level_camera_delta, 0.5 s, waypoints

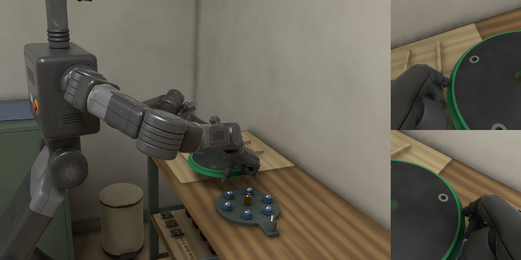R 158 594 1197, -14 95 28, 90 0 43, 70, tips 8 -11 123, 10 103 124, 6 44 73, -10 40 65, -22 39 58. L 57 596 1389, 16 94 -29, -86 -1 -51, 69, tips 8 11 122, 10 -102 124, 6 -44 72, -10 -40 64, -21 -39 58. Base. Camera 668, 1 35 94, 100 -3 0

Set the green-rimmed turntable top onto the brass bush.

R494497510501497500496t507502502i505497502r500500501l501500500 L501496493499503499485t508497502i505503502m500500501r500500500l500500500 B493450500
